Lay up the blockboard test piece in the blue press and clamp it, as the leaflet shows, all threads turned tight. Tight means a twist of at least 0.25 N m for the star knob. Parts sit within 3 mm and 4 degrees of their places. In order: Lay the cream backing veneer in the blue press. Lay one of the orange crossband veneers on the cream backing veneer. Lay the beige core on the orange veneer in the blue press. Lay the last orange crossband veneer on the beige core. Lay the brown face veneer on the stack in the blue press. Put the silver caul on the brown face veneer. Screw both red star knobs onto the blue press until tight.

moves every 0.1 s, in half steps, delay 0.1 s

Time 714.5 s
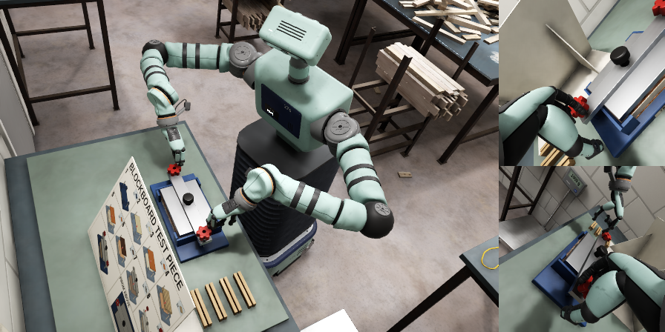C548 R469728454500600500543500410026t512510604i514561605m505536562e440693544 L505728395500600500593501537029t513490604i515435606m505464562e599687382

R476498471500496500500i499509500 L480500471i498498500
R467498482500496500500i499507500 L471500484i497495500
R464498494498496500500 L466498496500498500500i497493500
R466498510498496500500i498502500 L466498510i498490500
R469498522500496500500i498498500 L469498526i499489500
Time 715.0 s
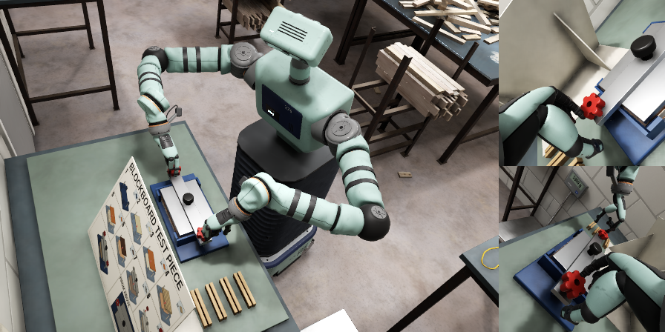C548 R463728447500600500547500412033t512510604i515574606m505536562e440695538 L501728388500600500592500540026t513490604i512439605m505464562e595689382

R480498533500496502500i498495500 L478496537i500492500
R492498538500496502500i499492500 L492494540500498500500
R508496538500494500500i501490500 L506496538i502498500
R522496533500494500500i502490500 L520496533
R533498524500494500500i502493500 L531496524500500500500i502505501
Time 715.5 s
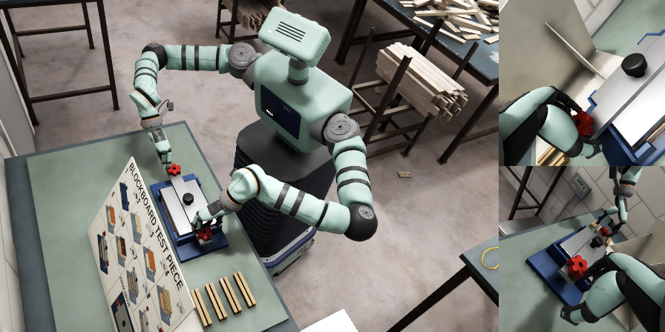C548 R458728453499600500550500413033t512509604i510574605m505536562e440695545 L496728395500600500591500541033t513490604i510425605m505464562e589689382

R539498512500494500500i502496500 L537496512i502507501
R536498496502494500500i502499500 L534498496500498500500i501509501
R531498482502494500500i502502501 L531498480i499510500
R522500471500494500500i501505501 L524498469i499509500
R512500465500494500500i500507501 L512500463500498500500
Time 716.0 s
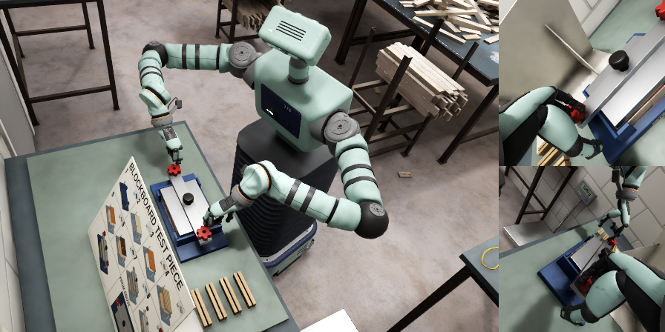C548 R466728456499600500555500416026t512510604i513561604m505536562e440695544 L504728398500600500591500541031t513490604i515430606m505464562e596687382

R498500464500496500500i499509501 L498500464i498502500
R484500467500496500500i499510500 L486500467500498500500i498499500
R481498479i498507500 L475500477i498496500
R487498491 L467498490500498500500i498494500
L466498506500498500500i499491500
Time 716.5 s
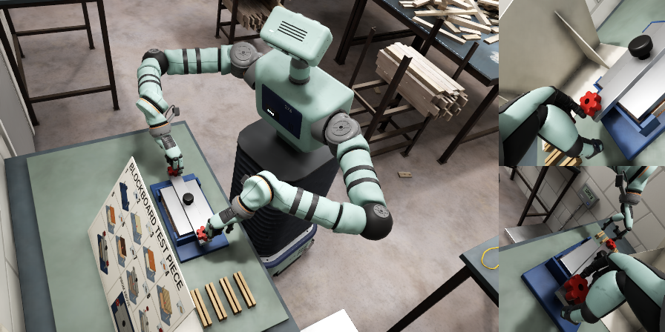C548 R466729448500600500559500419031t512510604i514570606m505536562e441696536 L504728390499600500591500543026t513490604i513439605m505464562e597688382

R498496504i498499500 L469498520500498500500i499491500
Ri500497500 L481496519i500493500
Ri500496500 L493494510498500500500i501495500
Ri500495500
Ri500494499 Li502499500
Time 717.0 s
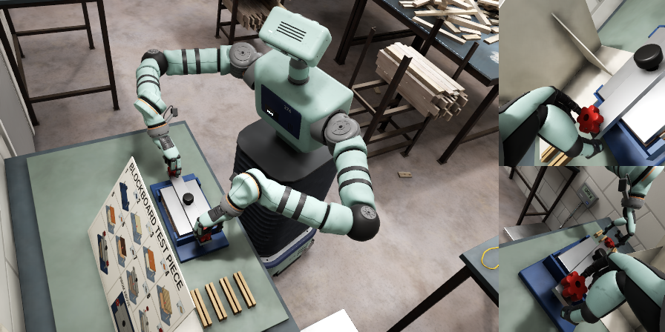C548 R465728447500600500559500419033t512509604i512574605m505536562e441696536 L496728391500600500590500544031t513490604i511429605m505464562e590689382

Ri501493499
Ri501493499 Li501502500
R496496504i501492500 L500498506
R486496503i501492500 L497498516i501503500
R478498503i500491500 L496496528
R472498510i500490500 L500496534i501505501
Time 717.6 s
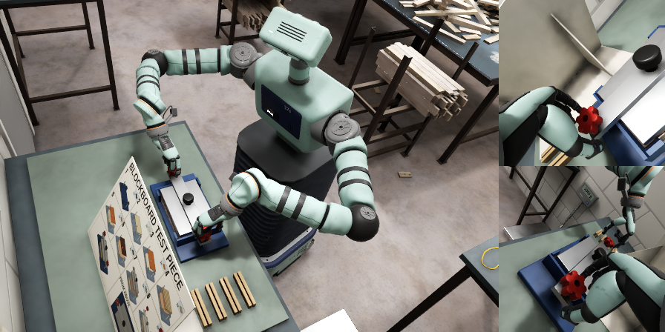C548 R465729446500600500559500419032t512509604i513573605m505536562e441696536 L496729391500600500590500544032t513490604i512428605m505464562e589689382

R475496515i500489500 L508498536i501506501
R487496513i501488500 L518496531i501508501
R496496506500498500500i502489500 L523496523i501509500
R492498496500494500500i502490500 L517498515i501512500
R491498488500492500500i503490500 L509498510502506500500i501515500
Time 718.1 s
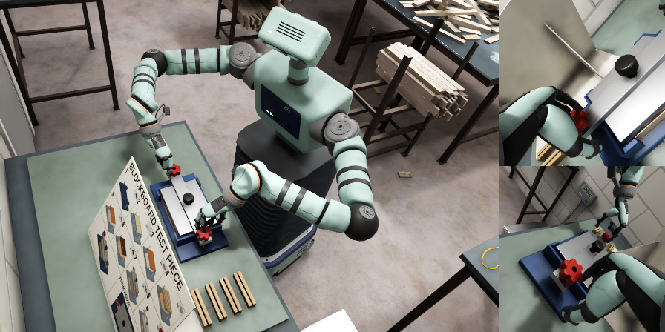C548 R459729447500600500559500419031t512509604i511569605m505536562e441696537 L498729398499600499590501544035t513490604i513423605m505464562e590688382

R515500483500492500500i502495500 L505498514502522500500i500518500
R539500484500492502500i500504500 L501498512500538500500i500518499
R548500499500492502500i499508500 L486500493500544500500i500507499
R541500514500494500500i499508500 L472502471500546500500i500496500
R525500515i500506500 L478502457500546500500i500492501
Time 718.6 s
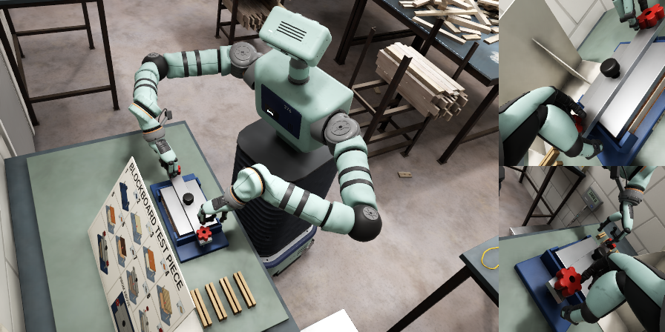C548 R464729444499600500565501424028t512510604i513564605m505536562e442697532 L497729399500600500598500521026t513490604i513440605m505464562e591691382

Rt501504500i500501500 L488498457500540500500t500497500i499502500
R502498504t501506500 L497498474498524502500t500494500i499504500
L502498492498508502500i499500500
Rt500505500 Lt500499500i500501500
Rt500504500 Lt500487498i502515497m500500499
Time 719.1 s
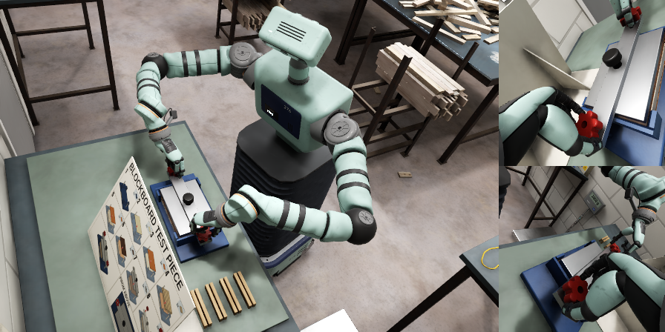C548 R467730446500600500566500425026t513514604i513568605m505536562e441698533 L494730391499600500600501493026t513487604i512435605m505464562e590694382

Rt500504500i500494500 Lt501474494i504528492m500500497
Rt501515497i501483498m500500498 Lt502466489i505536486
Rt502527492i503472493m500500497 Li504534487m500500497
Rt502528491i503473492 Lt502466488i504535486m500500497
Rt504530489i504472490m500500497 L502496502
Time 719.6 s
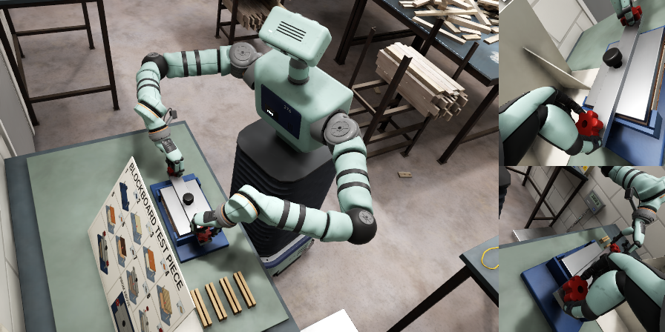C548 R467730446500600500566500425020t512517604i513563605m505536561e441698533 L494730391499600500600501493023t514485604i513437605m505464559e590694382

R502496500498508500500t503531488i503475491m500500497 L502496502500506500500m500500497
R502496498500536500500t504535486i503470488 L502498502500532500500
R504496500500566500500m500500497 L502498502500556500500
R502496502500578500500t506530489i501474490 L502498502500566500500t500466488m500500498
R502496502500578500500t508528490i500476491m500500498 L502498502500568500500
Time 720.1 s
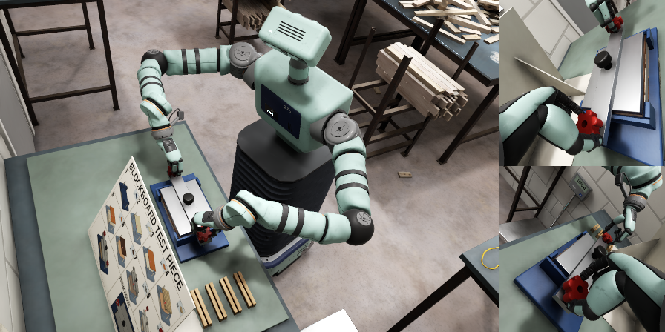C548 R467730446499600500543501410013t509521604i516558605m505537557e441695536 L494730391500600500596500471022t517485604i512437605m505464556e588696382

R504496502498578500500t510530488i498473489m500500498 L502498502498568500500t497467488m500500498
R506496502498580500500t513532486i495471487 L502496502498568500500
R500496500500582500500t512534485m500501498 L502498502500568500500
R498496500500580500500i504469486 L498498498500568500500t495468488i505529487m500499499
R498498500500580500500t513535484i504468485 L498498500498568500500
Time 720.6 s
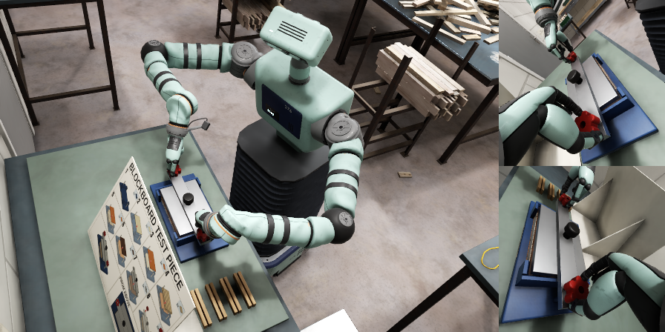C548 R468730446500600500470500405013t508522604i514558605m505537554e441687535 L494730391500600501559501419017t520482604i512442605m505464554e576699384

R500498502500582500500 L500496502498562500500t489470488
R498496502500582500500t515536484 L500496502498536500500
R498496504500576500500 L500498502498512498500
R498496506500546502500t520536483 L502496504498504498500t490471489i505530487
Lt495471488i506534484
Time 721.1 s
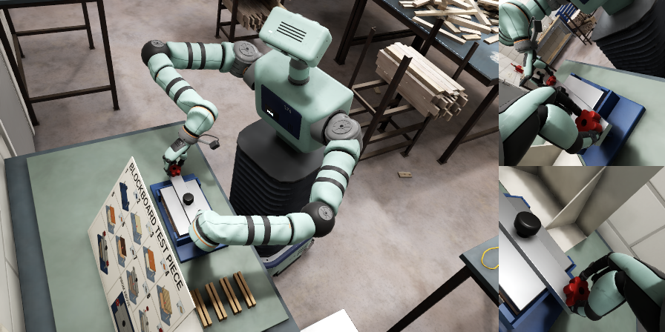C548 R468730445500600499414500449012t503523603i516557605m505538553e446676519 L494730390499600501522501402014t515478603i512442604m505463553e565697388

R496496506500506500500t522535483i502469485
hold
Rt523536483 Lt497479493i504525491
Lt498493499i501507499
Lt500501500i500499500
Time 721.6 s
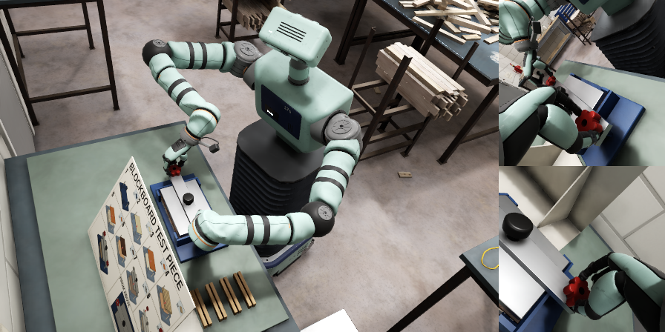C548 R468730445499600499411499454010t503524603i517556605m505538553e446675518 L494730390499600501521501402014t516479603i512442605m505463553e565697388

Li500499500
L502498504t500501499i500499499
Lt500502500i501499500
Lt499508500i500494500m500500502
Lt498511501i501490501m500500505
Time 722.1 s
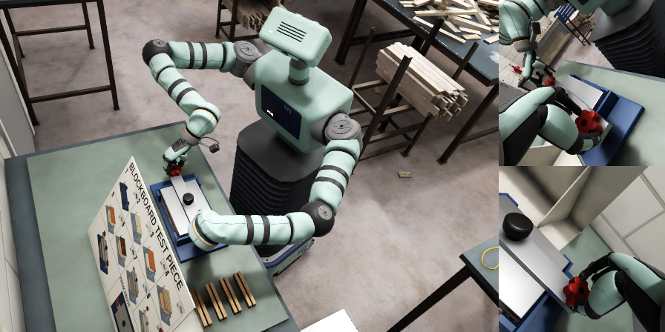C548 R468730445499600499411499454010t504524603i517556605m505538553e446675518 L494730390499600500521501402018t516481603i512439605m505463553e565697388

Lt497508500i501490500
Lt498503500i501496500m500500505
L500498504500490500500i500502500m500500505
Rt523536481i503468484 L500498504500452500500m500501504
L502496504498416500500
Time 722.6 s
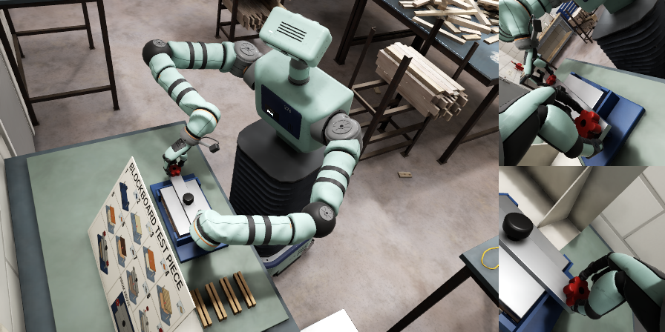C548 R468730445499600499411499454011t504524603i517557605m505538553e446675518 L494730390500600500524500403031t513490604i513430605m505463559e565697387

R498496506 L502494502500402500500t499500501
L500494502500398500500m500500501
L500496504500398500500
L500494506500408502500t500496500
L500494506500446504500t500495500
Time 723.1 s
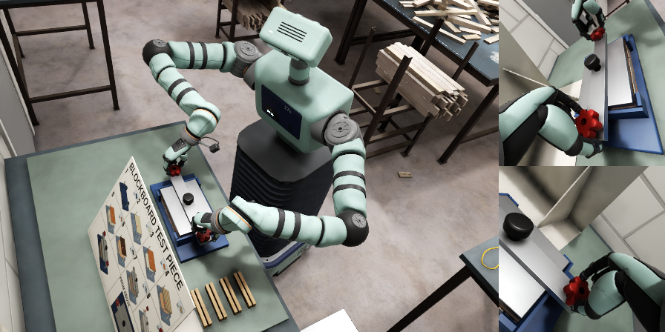C548 R468730445499600499411499454011t504524603i516557605m505538553e446675518 L494730390501600500594499466030t513490605i512432605m505464562e586697382

hold
R496496506502506500500 Lt500496500
Lt500496500
L500496504500500500500t500496500
Lt500496500
Lt500496500
Lt500496500
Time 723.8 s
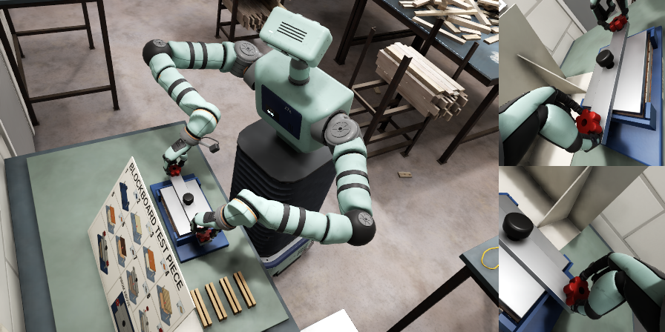C548 R468730445499600499411499454011t504523603i516557605m505538553e446675518 L494730390499600500598501481022t513482605i512432605m505464562e589695382

Lt500497499i501504500
Lt501486496i502515498m500500498
Lt502475491i503527493m500500497
L498496504t503468486i503530489
Lt502472489i502524492m500500497
L498494502500508500500t502474491i503521494m500500497
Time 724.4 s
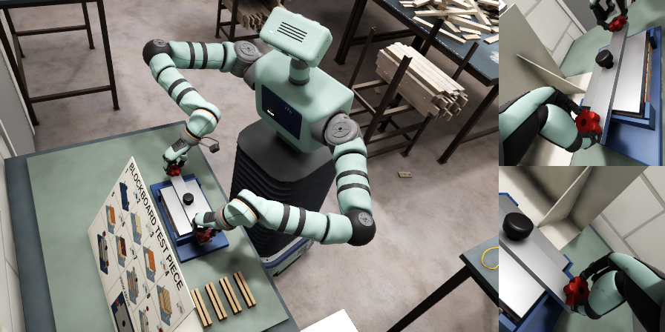C548 R468730445499600499411499454011t504524603i516557605m505538553e446675518 L494730390499600500598501481014t513478604i512440604m505463560e589695382

L498496502500534500500t503471489i504524492
L498496502498562500500t503468486i505528490m500500497
L498496504498574500500t501468485i506530488
L498496508500578500500t496467485i506532487m500500497
L501496512500580500500t491469486i506533487
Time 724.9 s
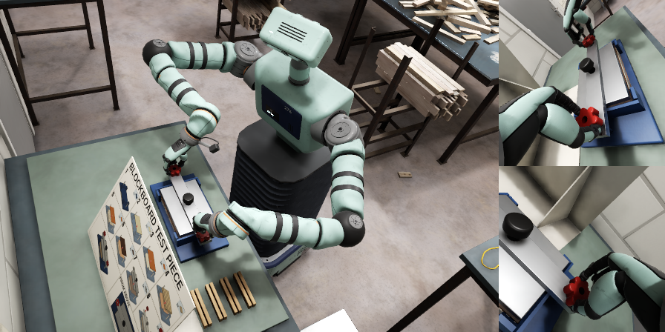C548 R468730445499600499411499454011t504523603i516557605m505538553e446675518 L494730389500600500584500445011t523475604i512439605m506463556e584697383

L503496514500580500500m500500498
Rt523538481i503469485 L503496514500582498500t488469485i506534486m500499498
L505496514498576500500t493468485i506533486
L507496514498548500500
hold
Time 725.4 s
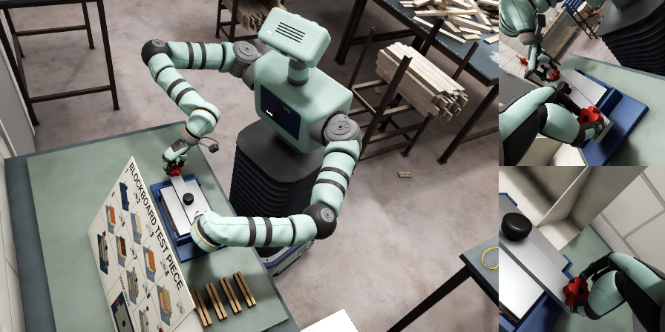C548 R467730445500600499411500454012t504522604i516556605m505538553e446675518 L493730390499600501526501404009t528472603i512441605m506462553e567697387

hold
hold
Rt517528490i501474489 Lt493477491i505524492
Rt506508499i499493498 Lt497493499i501507499
Rt500499500i500501500 Lt500501500i500499500
Ri501502500 L508496508t499501500i500499500
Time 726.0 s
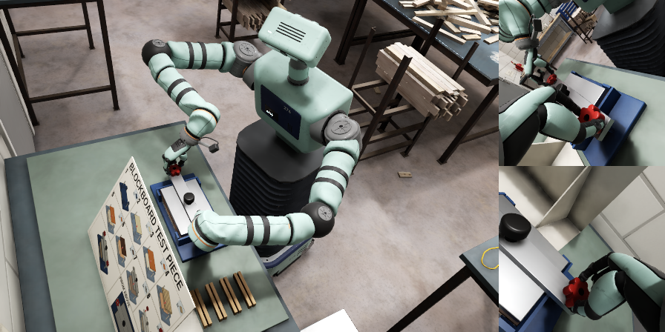C548 R467730445499600499411499454013t503521604i516556605m505538553e446675518 L493730390499600500523500403009t531473603i512440605m506462553e565697387

Rt501499500i500503500 Lt498501500i500498500
Ri500503500 Lt498501500i500498500
Rt503494500i499508501m500500502 Lt495508501i500493500m500501502
Rt507488500i498517500m500500505 Lt490518501i501486500m500500505
Rt510486500i495519499m500498506 Lt488521501i502483500m500500505
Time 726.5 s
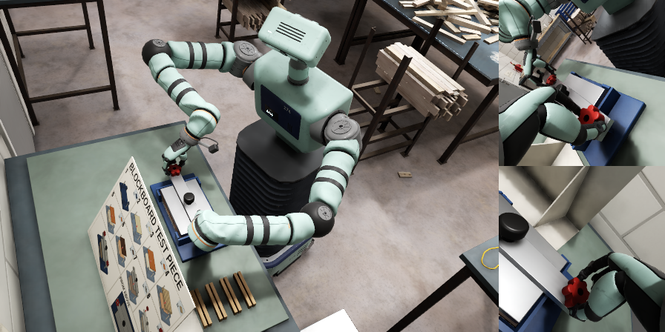C548 R467730445499600500410499456020t504516604i517561606m505537554e447674517 L493730390500600500522500403015t530478603i512438605m506463553e565696387

Rt510490500i496510499m500499506 Lt482518499i502486499m500500505
Rt504498501i497500500m500500505 Lt489505500i501499500m500500505
Rt501503500i499495500 L498498500500502500500t494498500i500505500
Lt499495501i499508501m500500503
Rm500500501
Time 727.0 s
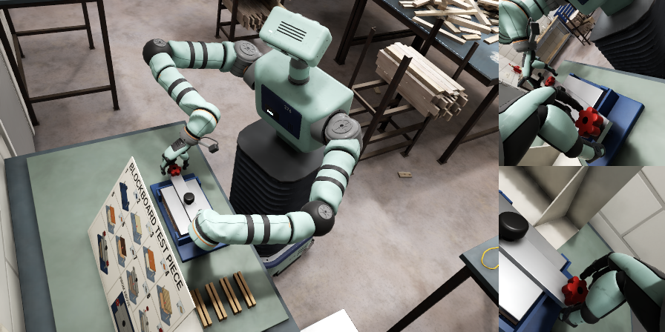C548 R467730446499600500410499456035t513506604i513572605m505537561e447674518 L494730390500600500521500402039t512495604i513425605m506463561e565697388

Rt500501500 Lt500498500
hold
hold
L502498502
hold
hold
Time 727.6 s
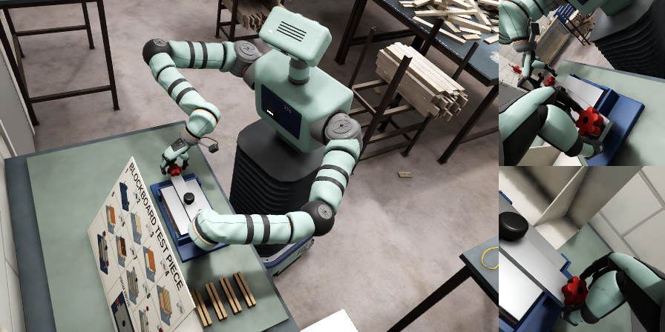C548 R467730446499600500410500456032t513509604i513570605m505537562e447674518 L494730390500600500521500402032t512491604i512430606m506463562e565696388

hold
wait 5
R502492502500496500500 L502492504500496500500
R502476502500482500500 L502476504500482500500
R502458504500470500500 L502458502500468500500
R504442508500460500500 L506442502500458500500
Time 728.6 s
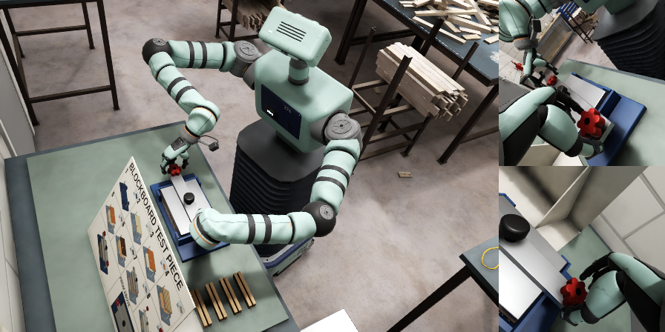C548 R467728445500600500413500451032t513509604i513570605m505537562e446674519 L494728390500600500527500404032t512491604i512430606m506463562e566696387

R507434518500458500500 L516432499500452500500
R514430541500472500500 L542428490500454500500
R522428565 L565428482500460500500
R528428577 L579428478500466502500
R530430580 L583430477500472500500
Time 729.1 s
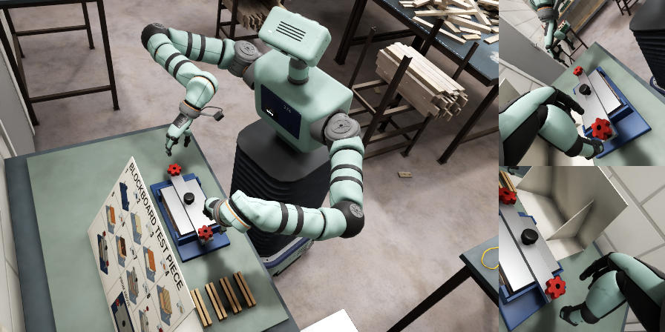C548 R469713452499600500430499429032t513509604i513570605m505537562e444668533 L500712389500600500560500420032t512491604i512430606m506463562e583687382

R528430581 L581432478502472500500
R524436577e515460561 L575436478502472500500
R519450561502504498500e512474545 L557448485500476498500
R514466541 L538466490500484498500
R505482520 L518482495500492500500
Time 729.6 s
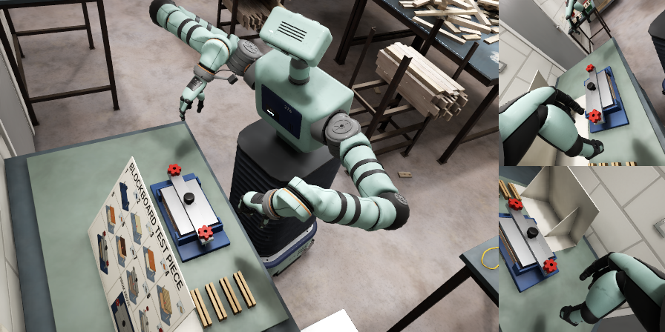C548 R477694474499600499429499429032t513509604i513570605m505537562e448655550 L523693382499600500582500442032t512491604i512430606m506463562e605677384

hold
hold
hold
hold
hold
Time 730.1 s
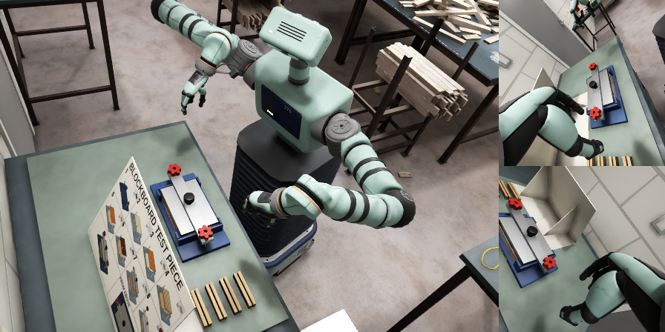C548 R478692476500600500429500430032t513509604i513570605m505537562e448654552 L525692381500600500584500445032t512491604i512430606m506463562e607676384

hold
hold
hold
hold
hold
